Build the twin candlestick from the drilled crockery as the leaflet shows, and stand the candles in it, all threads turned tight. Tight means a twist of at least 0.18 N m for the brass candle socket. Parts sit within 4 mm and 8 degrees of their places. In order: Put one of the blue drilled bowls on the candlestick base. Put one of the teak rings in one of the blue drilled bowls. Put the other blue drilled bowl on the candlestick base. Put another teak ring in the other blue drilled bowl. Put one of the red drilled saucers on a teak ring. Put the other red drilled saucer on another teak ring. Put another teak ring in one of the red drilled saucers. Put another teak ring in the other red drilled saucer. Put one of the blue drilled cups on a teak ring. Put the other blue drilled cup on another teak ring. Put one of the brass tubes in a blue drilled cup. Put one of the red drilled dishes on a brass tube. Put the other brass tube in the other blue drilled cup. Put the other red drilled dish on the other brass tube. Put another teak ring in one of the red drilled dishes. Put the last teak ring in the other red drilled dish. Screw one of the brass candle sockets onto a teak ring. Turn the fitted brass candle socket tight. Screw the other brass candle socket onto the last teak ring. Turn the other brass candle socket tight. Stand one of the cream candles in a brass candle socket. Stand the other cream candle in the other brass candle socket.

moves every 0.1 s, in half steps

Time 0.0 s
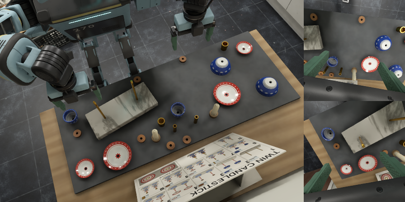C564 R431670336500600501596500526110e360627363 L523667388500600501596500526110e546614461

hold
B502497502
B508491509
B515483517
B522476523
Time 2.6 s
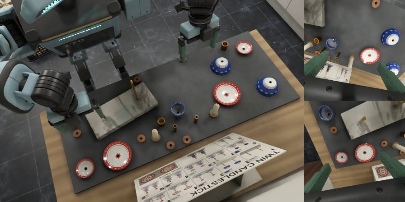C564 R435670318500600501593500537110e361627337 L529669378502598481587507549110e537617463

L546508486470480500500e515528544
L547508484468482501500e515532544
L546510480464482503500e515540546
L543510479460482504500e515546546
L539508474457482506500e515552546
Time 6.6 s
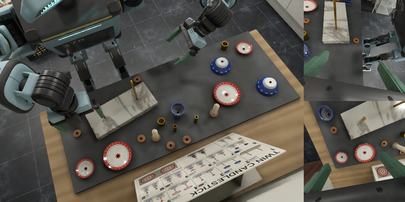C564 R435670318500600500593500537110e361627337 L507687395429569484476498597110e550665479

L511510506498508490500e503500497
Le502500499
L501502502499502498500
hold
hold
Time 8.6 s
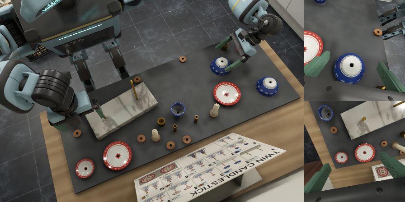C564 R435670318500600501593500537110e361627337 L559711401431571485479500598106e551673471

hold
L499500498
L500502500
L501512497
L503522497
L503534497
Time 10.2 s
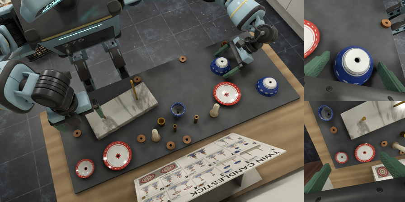C564 R435670318500600501593500537110e361627337 L559723400431571485479500598101e551676470

L500500500500500500460
L500502500500500500460
L500502500500500500490
L500502500500500500490
L500502500500500500490
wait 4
R488512498511506504500 L500488500
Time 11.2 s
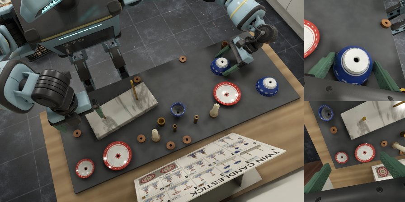C564 R435670318500600501593500537110e361627337 L559723400431571485479500598085e551676470

R473530499523512507500 L497470497
R454556509536520513500 L477450486500500500490
R441578524548526514460 L451436473500500500490
R436590532555528511460 L428430464500500500490
R436592534556530508460e446572476 L411430456500500500490e502482499
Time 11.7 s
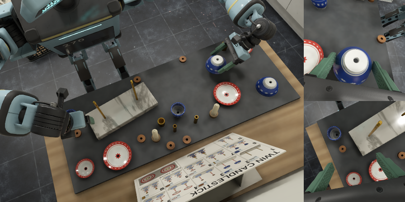C564 R425683321493595531598500522095e355640331 L552712396431571485479500598081e551673471

R440592533553530507460e440574482 L402432449
R445592528545530504500e440576487 L401434447
R455590522527528501500e435564496 L399440448
R465586515511524500500e440546502 L397440449
R479568507502518499500e462526503 L397440449
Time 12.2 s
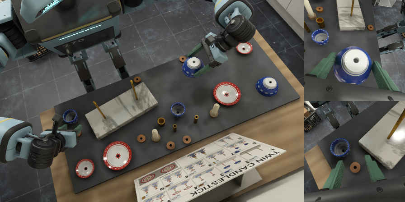C564 R409710329505576564600500493048e339657328 L523693382431571486479499598081e552673464

R492548501500514500500e479516502 L399442448
R499524498e494508501 L398444446
Re496508500 L398450451498500501500
L402450455e491500423
R499500503 L412460462e487492425
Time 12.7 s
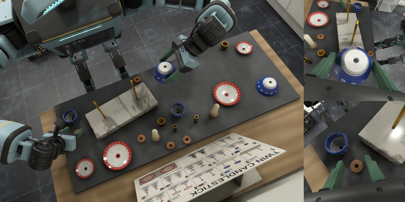C564 R408717330508576564599501486048e336659328 L496679368431571486479500598081e551674443

L432468469
L454490481
L476492491
L493498499
hold
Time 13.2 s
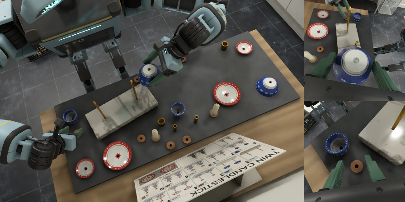C564 R408717330508576564599500487048e336659329 L485674364431571485479500598081e549673434

hold
R502512499 L481498495
R502522499 L457496492
R500528500 L440496487
R500526500 L433494486
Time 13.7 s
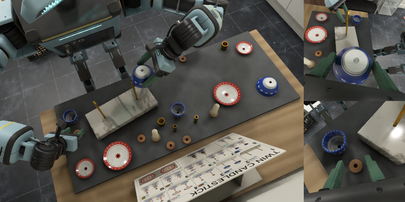C564 R409720329509576564599500487048e337661328 L477674362431571485479500598081e547673429

R500520500 L441496489
R500512500500500500460 L459500492
R500506500498500501460 L481520495
R500502500498500501460 L495542498
L504548498
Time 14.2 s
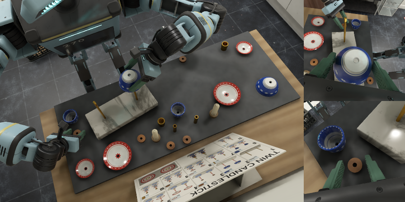C564 R409723330508577564599501487048e337662328 L468678360431571485479500598081e545675424

L504540500e505514517
L503524501
R500500500500500500464
hold
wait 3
L498500501
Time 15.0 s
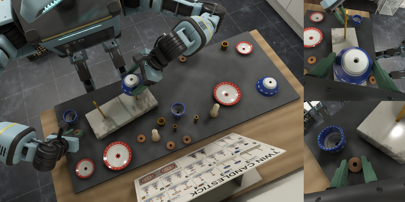C564 R409723329508577564599501487030e337662328 L468683360431571485479500598081e546677426

L496500502
L496504502
L498508501
L500512500
L500514500
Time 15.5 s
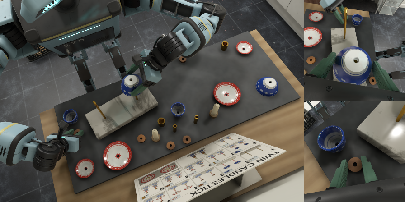C564 R409723329508577563599500487030e337662328 L468685360431571485479500598081e546678426

L500510500
hold
hold
L500516500
L500536500
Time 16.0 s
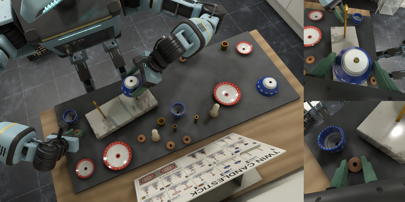C564 R409723329508577563599500487030e337662328 L468687360431571485479500598081e546679427

L501558502
L500570500
L500578500
L500578500
L500566500
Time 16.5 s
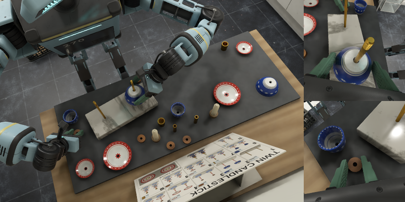C564 R409723329508577564599500487030e337662328 L468706360431571485479500598081e546687431

L502548499e501510513
L503530501e501504508
L500514500500500500519
L498506501
L500502500
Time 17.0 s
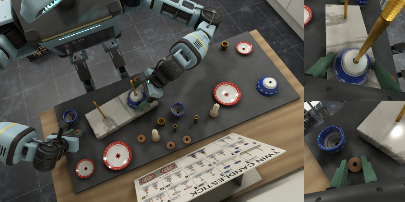C564 R409723329508577564599500487030e337662328 L468714360431571485479500598096e545689433

hold
hold
hold
L522490501500490500500
L549482503499476503500
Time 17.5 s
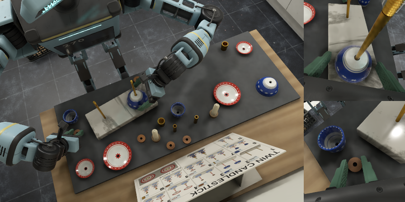C564 R409723329508577564599500487030e337662328 L471713360432571482474500597100e546689434

L585480505497462503500
L613482505499452503500
L629484505499446503500
L631488506497444503500
L636492506497442503500
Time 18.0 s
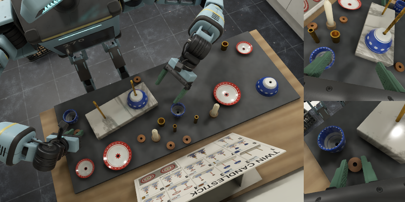C564 R409723329508577564599500487030e337662328 L503708362446568451433500574100e551679461

L637492508497444503500
L638494507496444502500
L639494509496442502500
L642496510496442502500
L640496511496446500500
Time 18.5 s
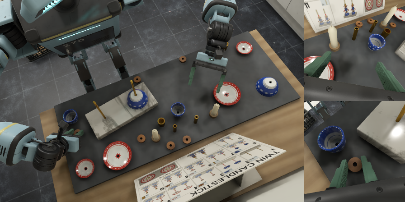C564 R409723330508577564599500487030e337662328 L540707364477565428405500530100e549667480

L638498512497458499500
L633500514498474501506
L633502514500488500500
L631502515
L630504513
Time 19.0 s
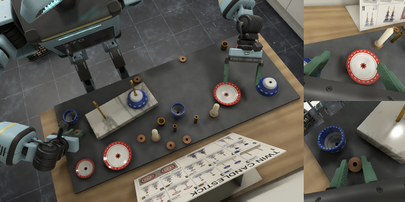C564 R409723329508577564599500487030e337662328 L576707368489564424401500514106e549667481

L628506514e512528453
L617510513
L603510512
L574520509
L545518504
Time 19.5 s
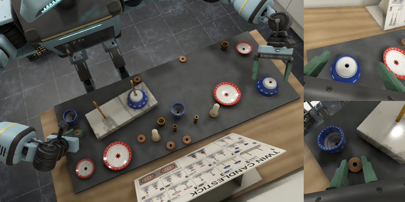C564 R409723329508577564599501487030e337662328 L603710372489564424401500514106e552674467

L522512501
hold
hold
hold
L502512499
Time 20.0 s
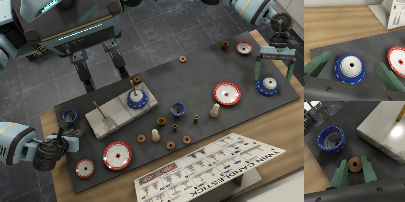C564 R409723329508577563599500487030e337662328 L604711372490564424401500514106e552676464

L504524498
L502536499
L500540500
L500538500
L500530500
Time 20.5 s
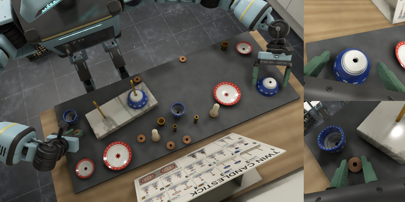C564 R409723329508577564599501487030e337662328 L605719372490564424401500514106e551679463

L500520500
L500512500
hold
hold
L500500500500500500460
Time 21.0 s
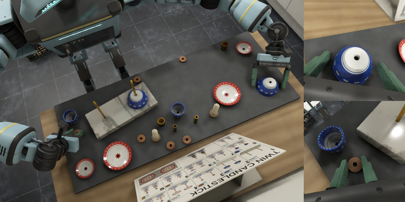C564 R409723329508577564599500487030e337662328 L605722372490564424401500514106e551680462

L500500500500500500460
L500502500500500500460
L500502500500500500460
L500502500500500500490
L500504500500500500490
L499504498500500500490
hold
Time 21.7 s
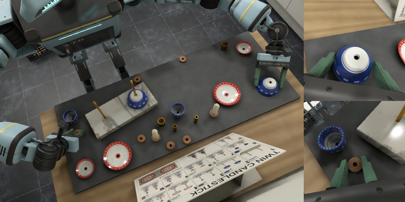C564 R409723330508577563599500487030e337662328 L605722372490564424401500513085e551680463

hold
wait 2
L499490498
L495474498500502500500
L470454491500512500490
L441442484500526500490
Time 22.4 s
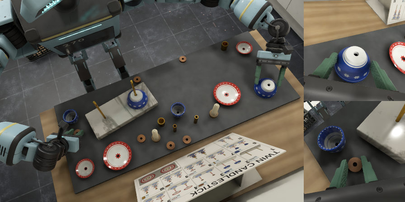C564 R409723329508577564599501487030e337662328 L602717371487564424401500517075e551678464

L412440479500534500490
L393444475500540500490
L388452472500540500460
L427470482500526500460
L473490494501510502460
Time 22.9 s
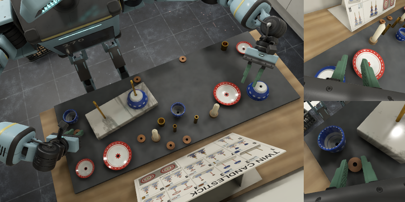C564 R409723329508577564599500487030e337662328 L578704365465564432411501547024e552675465

L498500501501502502469
hold
L500500500500500500505
L504488505
L509474511
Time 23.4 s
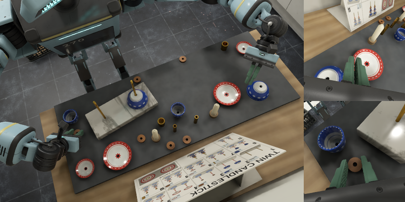C564 R409723329508577564599500487030e337662328 L578702366464564432412500547004e552675464

L525456517
L542448521500500500540
L555476511500500500540
L564522496500500500540
L550558489500500500540
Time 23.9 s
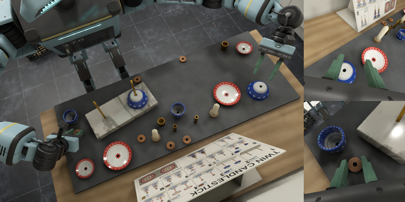C564 R409723330508577563599500487030e337662328 L590697369464564432412500547047e552674456

L528572490500500500540
L514564496502498499540
L506548498502498499531
L502526499
L500510500500500500500
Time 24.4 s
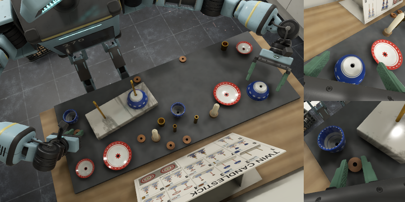C564 R409723329508577563599500487030e337662328 L594711367464564432411500546106e551679450

hold
hold
L500510500
L503524501
L502536499
L500540500
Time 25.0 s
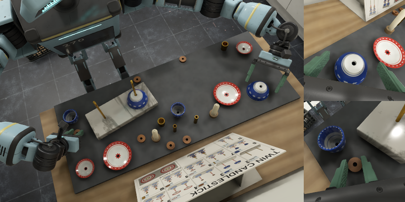C564 R409723329508577563599500487030e337662328 L594714368465564432411500546106e551680450

L500536500
L500530500
L500520500
L500512500
hold
